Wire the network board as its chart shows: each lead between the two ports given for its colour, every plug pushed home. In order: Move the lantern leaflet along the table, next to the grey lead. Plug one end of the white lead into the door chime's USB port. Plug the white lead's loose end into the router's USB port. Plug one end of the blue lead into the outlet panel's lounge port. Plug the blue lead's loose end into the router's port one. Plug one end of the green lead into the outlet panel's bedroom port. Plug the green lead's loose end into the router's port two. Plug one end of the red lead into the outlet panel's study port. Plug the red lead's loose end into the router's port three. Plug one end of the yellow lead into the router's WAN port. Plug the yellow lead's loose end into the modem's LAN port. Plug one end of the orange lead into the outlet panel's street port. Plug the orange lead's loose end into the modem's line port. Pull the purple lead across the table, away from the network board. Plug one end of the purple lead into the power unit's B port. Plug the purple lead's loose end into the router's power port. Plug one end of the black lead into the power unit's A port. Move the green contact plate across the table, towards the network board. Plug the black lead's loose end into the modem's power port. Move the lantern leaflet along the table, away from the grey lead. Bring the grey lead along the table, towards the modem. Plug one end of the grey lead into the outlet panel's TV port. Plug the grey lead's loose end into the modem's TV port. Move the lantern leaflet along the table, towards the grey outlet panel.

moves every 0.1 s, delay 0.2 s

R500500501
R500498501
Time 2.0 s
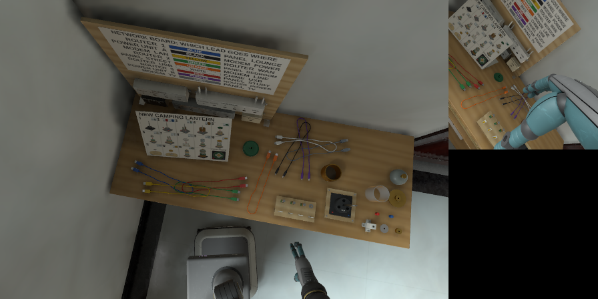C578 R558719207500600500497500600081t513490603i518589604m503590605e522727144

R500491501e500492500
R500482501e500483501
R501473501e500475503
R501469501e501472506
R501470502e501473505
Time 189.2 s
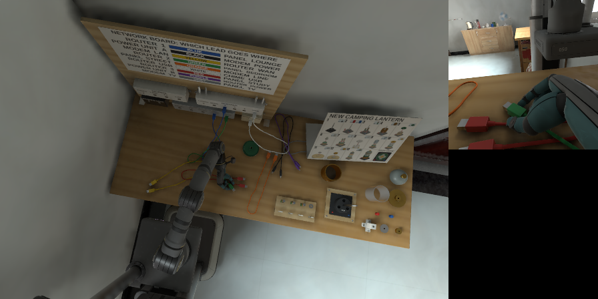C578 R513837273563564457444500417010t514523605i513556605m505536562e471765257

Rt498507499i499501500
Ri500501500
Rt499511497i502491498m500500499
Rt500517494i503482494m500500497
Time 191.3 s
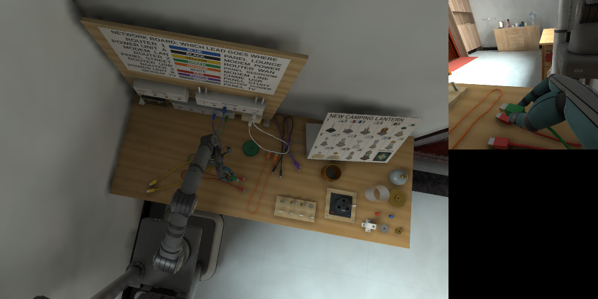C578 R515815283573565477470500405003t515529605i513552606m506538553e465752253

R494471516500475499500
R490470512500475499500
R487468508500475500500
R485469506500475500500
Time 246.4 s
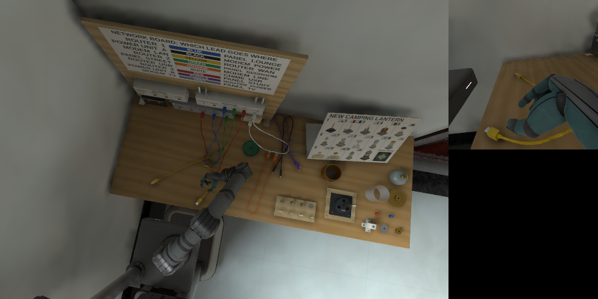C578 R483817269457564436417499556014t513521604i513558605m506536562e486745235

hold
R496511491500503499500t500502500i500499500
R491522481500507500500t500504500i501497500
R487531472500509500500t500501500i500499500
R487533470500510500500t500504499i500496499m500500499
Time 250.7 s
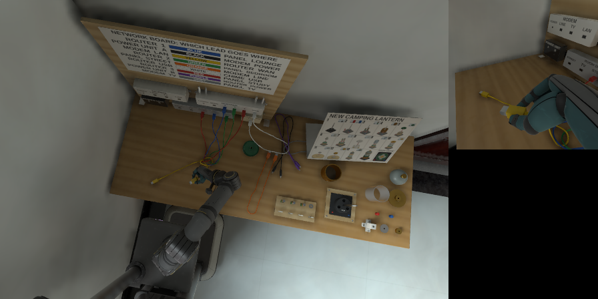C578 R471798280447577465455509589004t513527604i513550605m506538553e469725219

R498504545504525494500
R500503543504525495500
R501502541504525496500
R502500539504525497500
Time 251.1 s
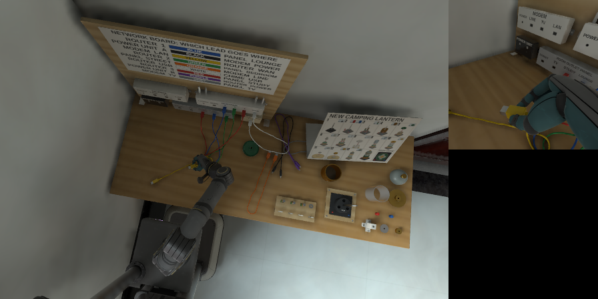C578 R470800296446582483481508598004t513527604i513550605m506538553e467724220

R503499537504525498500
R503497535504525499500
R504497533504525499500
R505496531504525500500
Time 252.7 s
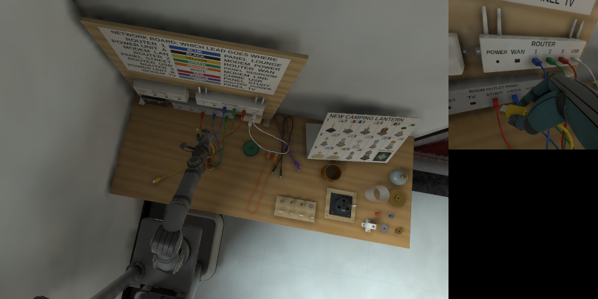C578 R479795331465577553580496560005t514527604i514550605m506538553e457723224

R509494498505525503500t501514495i502485494
R509495496505524503500t502516494i503483493
R508495493505524503500t501514495i502485494
R507495491505524502500t500508497i501492497
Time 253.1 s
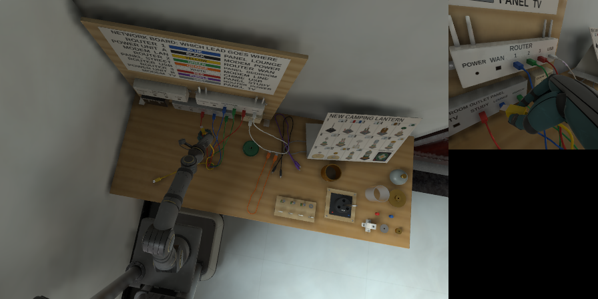C578 R482792332478573565594496535004t514527604i513550605m506538553e450723224

R506496489504523502500
R504497492503517501500t500509497i501491497
Rt501511497i502488496
Rt501509498i502490497
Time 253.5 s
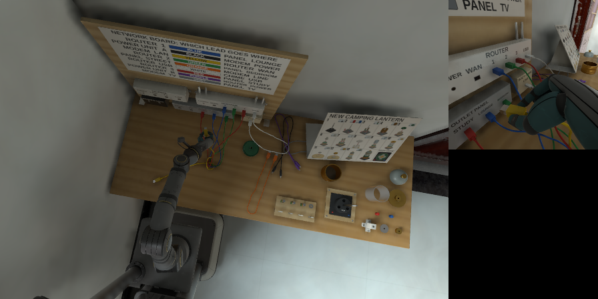C578 R485790329495568573600498509005t514527604i513551605m506538553e449722224

R501500500t500508498i501491498
hold
hold
hold
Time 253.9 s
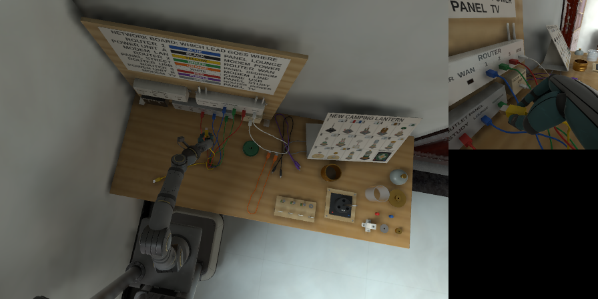C578 R485790329499568574600498504005t514527604i513551606m506538553e448722224

hold
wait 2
R502498497501507501500
R505496497503515501500
R508495508504519501500
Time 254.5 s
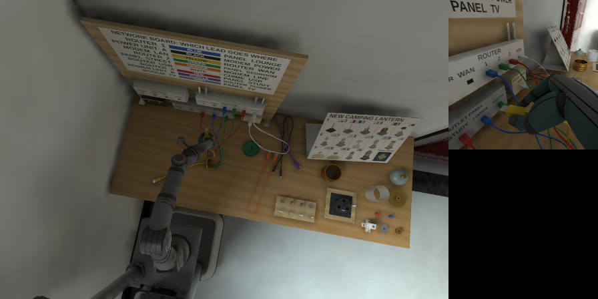C578 R485790328499568574600498504005t514527604i513551606m506538553e448722224

R510496525504518501500
R512498545502512501500
R513500558t501510497i502489496
R512501558t501512496i502487495
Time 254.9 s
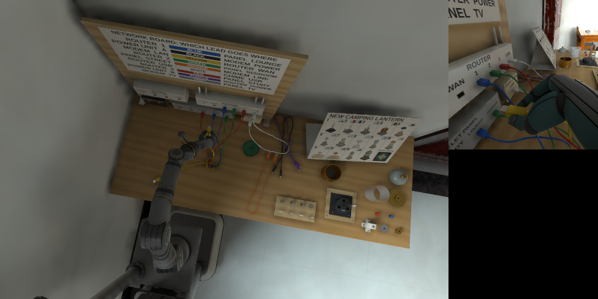C578 R488789332512565575599500484005t514527604i513551606m506538553e447724228

R510501550t501514495i503485494
R507501532t501517494i503484493
Rt501518493i503482492
Rt502519493i503481492
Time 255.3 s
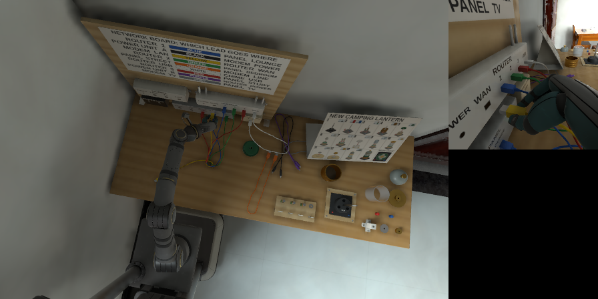C578 R492789350515565575598500480004t514527604i514550605m506538553e449735243

Rt501516495i503484494
R500499500t501510497i502490496
Rt500508498i501492497
hold
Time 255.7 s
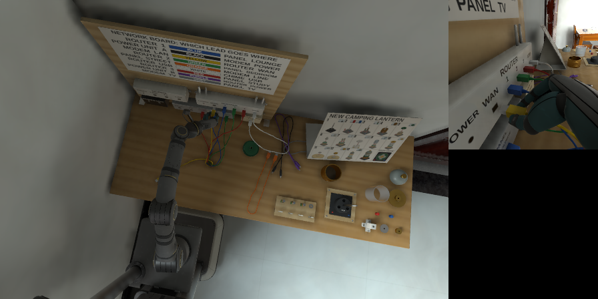C578 R492789353515565575598500481004t514527604i513550605m506538553e450738246

hold
hold
hold
hold
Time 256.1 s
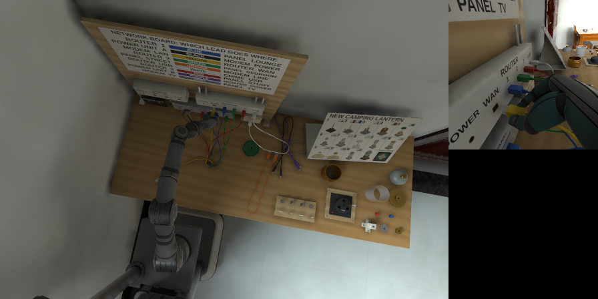C578 R492789353514564575598500481005t513527604i513551605m506538553e450738246

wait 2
R501500503
R502501506
R502501507
R502500505
R501499504
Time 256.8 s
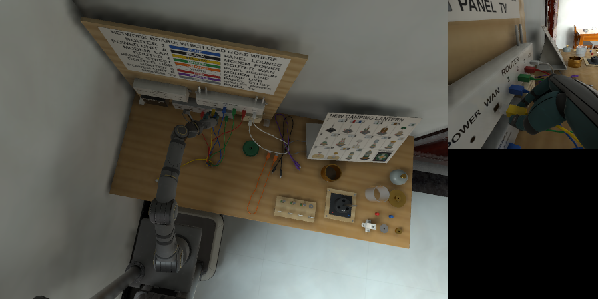C578 R492789353514564575598500481005t513527604i513551605m506538553e450739247

R501499503
R501500503
R501499503
R501499503
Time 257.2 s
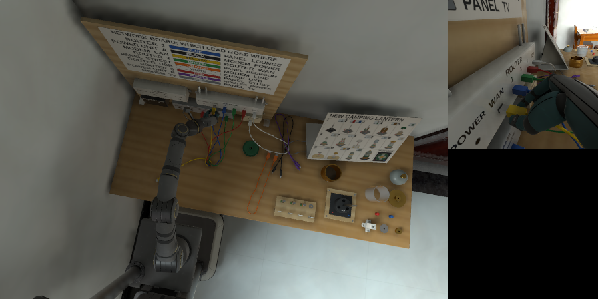C578 R493789355514564575598500481005t513527604i513551605m506538553e451740248

R501498503
hold
R501499502t502510497i501491497
Rt503512496i502489496
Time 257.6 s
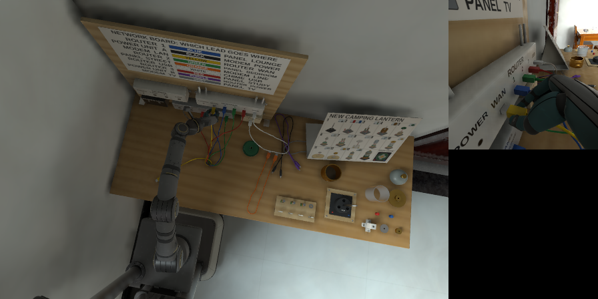C578 R493789356514565575598500481005t512527604i513551605m506538553e451741249

Rt503514495i502487495
Rt504515495i503485495
Rt504517494i503483493
Rt504522491i504478490
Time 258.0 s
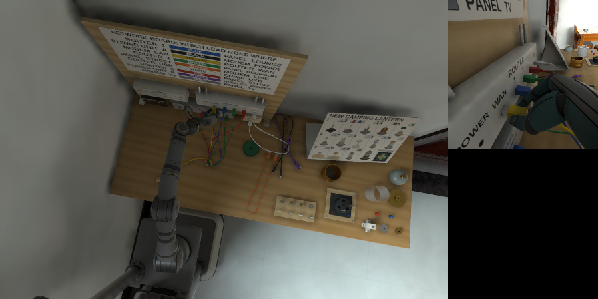C578 R493789356514565575598500481004t512527604i513551605m506538553e451741249

R499499502
R498500502t504523491i504478490
R498500504
R498501506
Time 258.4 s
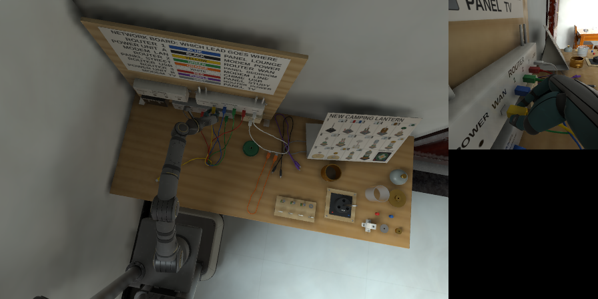C578 R493789356515565575598500481004t513528604i513550605m506538553e451741249

R499501507
R499501507
hold
hold
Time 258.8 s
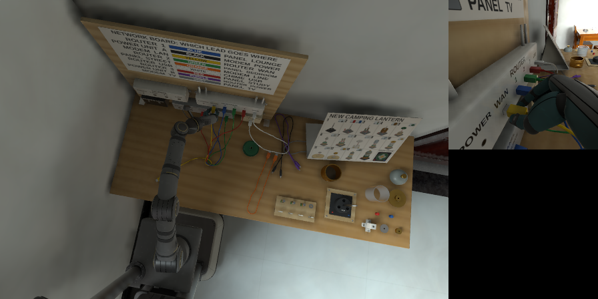C578 R493789357515565575598500481003t513528604i514551605m506538553e451743250

hold
R500500502t503517494i502482493
R502500500500500500500t501506498i501494498
R502501497t500499500i501500500
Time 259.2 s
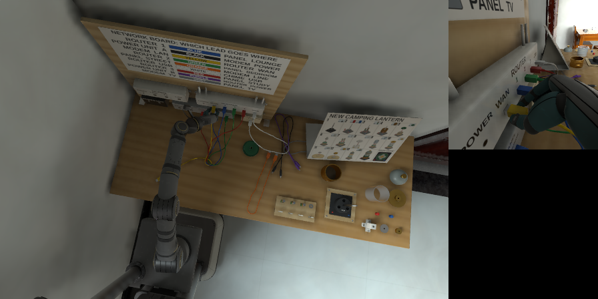C578 R493789357515565575598500480003t513528604i514551605m506538553e451743250

R501502493t500499500i501501500
R500503488t500499500i500502500
R499503484t500499500i500502500
R499501487t500498500i500503500
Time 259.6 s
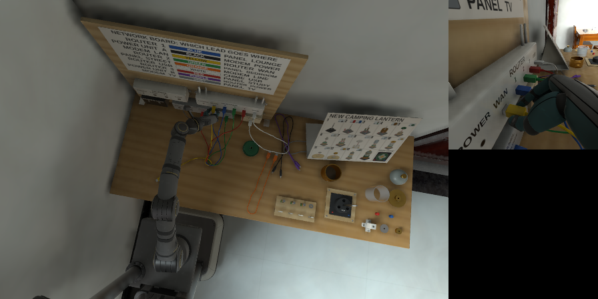C578 R493790356515565575598500480007t513526604i514552605m506538553e451742249

Rt500498500i500502500
R500500498
Rt500499500m500499504
Rt500499500i499501500m500499506
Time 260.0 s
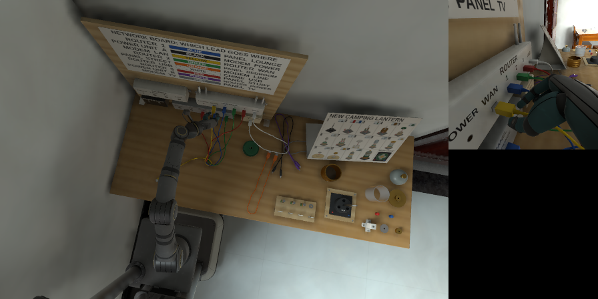C578 R492790352515564575598500480010t513524604i514555605m506538553e450739247

Rm500499506
Rm500500503
Rt500505500i500495500m499500504
hold
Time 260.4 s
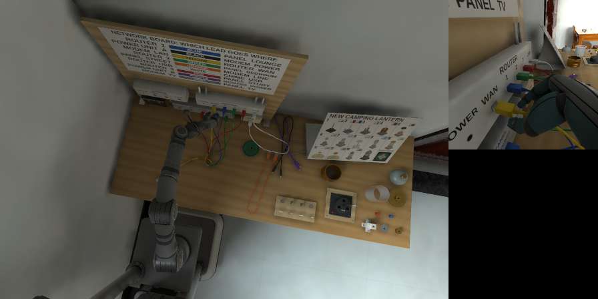C578 R492790352515565575598500480011t513523604i513556605m506536559e450739247

Ri500494500
Rt500504500i501494500
Rt500504500i501494500m500500501
Rt500499500i500496500
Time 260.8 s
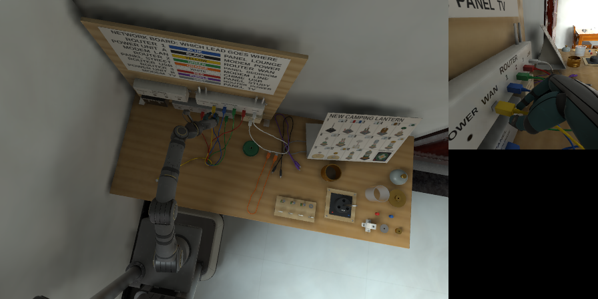C578 R492790352515565575598500480004t513527604i513551606m505536562e450739247

Rt501506498i501492497m500500499
Rt501510497i502489496m500500497
Rt501511497i502490496
Rt501510497i501491497m500500497
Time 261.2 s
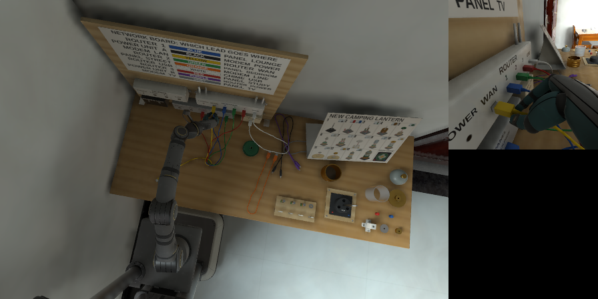C578 R492790352515565575598500480000t512530604i514545605m505536562e450738246

Rt502510497i502490496m500500497
Rt502511496i502489495
R500500502t502512496i502488495m501500497
R500500504t502513495i502487494
